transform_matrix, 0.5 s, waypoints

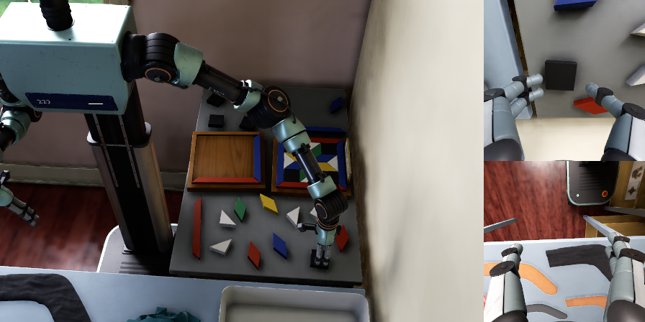R 260 -244 170, 0 0 -100, 0 100 0, 126, tips 0 -75 146, 12 74 147, -12 74 147. L 241 693 53, 0 0 -100, -100 6 0, 63, tips 0 40 139, 12 -39 140, -12 -40 140. Base. Camera 1061 516 1402, -65 -5 -75, -7 100 -1
right matrix: -1.000 0.000 -0.001 0.260 0.000 1.000 0.000 -0.244 0.001 0.000 -1.000 0.170; gripper: 0.126; thumb: 0.000 -0.075 0.146; index: 0.012 0.074 0.147; middle: -0.012 0.074 0.147
left matrix: -0.059 -0.998 0.000 0.241 -0.998 0.059 -0.005 0.693 0.005 0.000 -1.000 0.053; gripper: 0.063; thumb: 0.000 0.040 0.139; index: 0.012 -0.039 0.140; middle: -0.012 -0.040 0.140
base: 0.000 0.000 0.000

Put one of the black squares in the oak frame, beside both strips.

right matrix: -1.000 0.000 -0.001 0.262 0.000 1.000 0.000 -0.243 0.001 0.000 -1.000 0.170
left matrix: -0.068 -0.998 -0.001 0.248 -0.998 0.068 0.003 0.692 -0.002 0.001 -1.000 0.013; index: 0.012 -0.040 0.140
